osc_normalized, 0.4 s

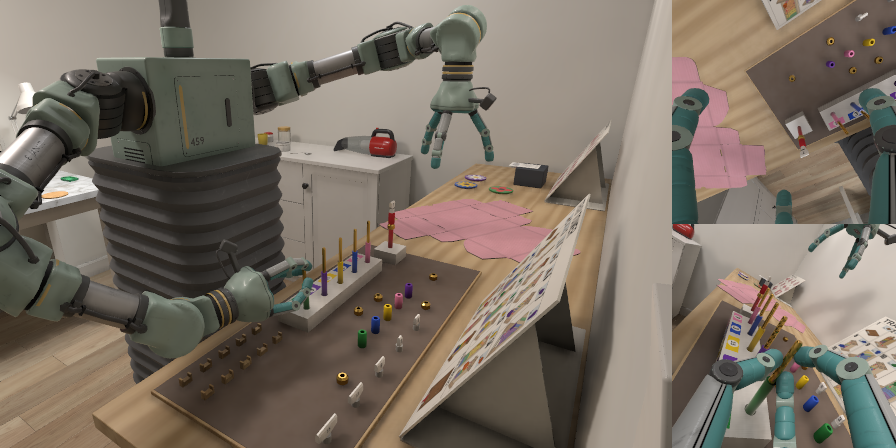R 413 -92 915, 24 97 2, 97 -24 4, 15, tips 0 -10 148, 15 11 147, -16 10 147. L 564 234 1096, 0 0 -100, 0 -100 0, 142, tips 0 82 147, 71 -41 147, -71 -41 147. Base. Camera 846 -640 1274, -51 78 -35, 84 54 0

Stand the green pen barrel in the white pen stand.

[0.000, 0.000, 0.000, 0.000, 0.000, 0.000, 0.51, 0.000, -0.106, -0.005, 0.065, 0.036, 0.000, -0.060, 0.039, -0.001, 0.000, 0.000, 0.000, 0.000, 0.000, 0.000, -1.00, 0.000, 0.000, 0.000, 0.000, 0.000, 0.000, 0.000, 0.000, 0.000, 0.000, 0.000, 0.000]
